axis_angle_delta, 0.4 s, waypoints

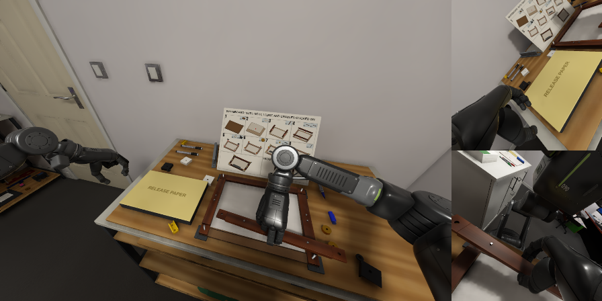R 353 -141 79, -1 -3 -100, -93 37 0, 26, tips 15 25 124, 24 66 126, 7 67 125, -10 43 56, -22 42 51. L 522 398 136, 0 0 -100, -79 61 0, 40, tips 15 -19 124, 24 -74 126, 7 -74 126, -10 -40 66, -21 -39 60. Base. Head 0 30. Camera 136 1 531, 81 0 -59, 0 -100 0

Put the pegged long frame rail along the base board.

right position: -0.8 4.7 -0.5; rotation: 0.33 0.08 0.94 6.1; gripper: 1.0; thumb: 0.1 1.3 -0.3; index: -0.1 -0.8 -0.2; middle: -0.1 -0.6 -0.2; ring: -0.1 0.0 0.0; little: 0.1 -0.1 0.0
left position: 0.0 0.0 -0.1; rotation: 0.98 0.21 -0.05 0.1; gripper: 4.0; thumb: 0.0 0.0 0.0; index: 0.0 0.0 0.0; middle: 0.0 0.0 0.0; ring: 0.0 0.0 0.0; little: 0.0 0.0 0.0
base: 0.0 0.0 0.0
head: -0.1 0.0
